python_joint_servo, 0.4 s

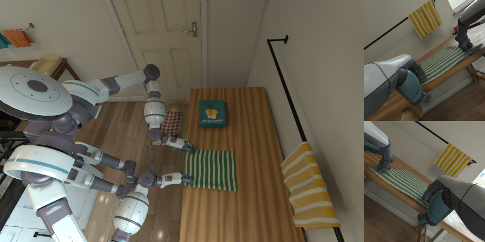R joints 74 50 -89 127 -17 -71 90, 620 -86 786, 46 6 -89, 88 10 46, 44, tips 21 27 153, 30 90 154, 6 91 154. L joints 91 52 -109 128 -17 -72 103, 621 119 785, 46 -5 -89, -88 10 -47, 46, tips 21 -26 153, 30 -91 155, 6 -92 154. Torso joints 440. Base. Camera 758 -407 1886, -14 57 -81, 99 8 -12
right.servo_j([1.291, 0.874, -1.549, 2.221, -0.299, -1.242, 1.579])
right.gripper.move(0.044)
right.move_thumb(0.021, 0.027, 0.153)
right.move_index(0.030, 0.090, 0.154)
right.move_middle(0.006, 0.091, 0.154)
left.servo_j([1.595, 0.911, -1.902, 2.229, -0.299, -1.256, 1.794])
left.gripper.move(0.046)
left.move_thumb(0.021, -0.026, 0.153)
left.move_index(0.030, -0.091, 0.155)
left.move_middle(0.006, -0.092, 0.154)
torso.move(0.440)
base.move(0.000, 0.000, 0.000)

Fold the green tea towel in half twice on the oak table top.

right.servo_j([1.263, 0.875, -1.571, 2.222, -0.423, -1.252, 1.625])
right.gripper.move(0.034)
right.move_thumb(0.021, 0.032, 0.153)
right.move_index(0.030, 0.087, 0.154)
right.move_middle(0.006, 0.088, 0.154)
left.servo_j([1.553, 0.912, -1.907, 2.226, -0.417, -1.281, 1.832])
left.gripper.move(0.035)
left.move_thumb(0.022, -0.030, 0.153)
left.move_index(0.030, -0.085, 0.155)
left.move_middle(0.006, -0.087, 0.154)
